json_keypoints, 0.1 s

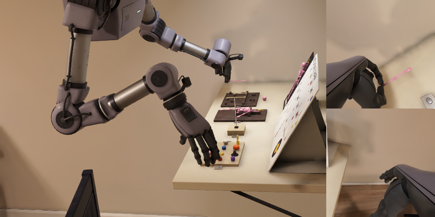R 326 -305 162, -8 23 -97, 84 -50 -19, 96, tips 15 -12 123, 26 105 124, 5 106 125, -16 106 122, -40 102 103. L 248 735 44, -2 8 -100, 15 -99 -8, 0, tips 15 -36 108, 21 -52 109, 5 -44 64, -12 -41 57, -27 -39 52. Base. Camera 626 -1579 724, -28 91 -32, 96 25 -11
{"right": {"points": [336.3, -332.1, 278.5, 277.4, -275.3, 173.4, 375.1, -333.8, 151.0], "thumb": [15.0, -12.1, 123.1], "index": [25.9, 105.5, 124.4], "middle": [5.0, 106.4, 125.3], "ring": [-16.1, 106.2, 121.7], "little": [-39.7, 102.0, 103.2]}, "left": {"points": [250.5, 725.5, 163.8, 249.1, 724.9, 43.4, 246.2, 744.6, 45.0], "thumb": [15.1, -36.1, 108.3], "index": [21.3, -52.3, 109.3], "middle": [5.0, -43.9, 64.2], "ring": [-11.6, -41.5, 57.4], "little": [-27.4, -38.8, 52.1]}, "base": [0.0, 0.0, 0.000]}

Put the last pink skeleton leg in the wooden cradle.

{"right": {"points": [336.2, -332.4, 278.6, 277.4, -275.7, 173.3, 375.0, -334.2, 151.1], "thumb": [15.0, -12.0, 123.1], "index": [25.9, 105.4, 124.4], "ring": [-16.1, 106.2, 121.8]}, "left": {"points": [263.0, 704.5, 172.1, 259.2, 701.5, 51.7, 262.3, 721.3, 52.8], "thumb": [15.7, -40.0, 106.3], "index": [20.9, -49.4, 107.3], "middle": [5.0, -43.9, 64.1], "ring": [-11.5, -41.0, 58.0], "little": [-27.2, -38.8, 52.7]}, "base": [-0.1, -0.1, 0.000]}
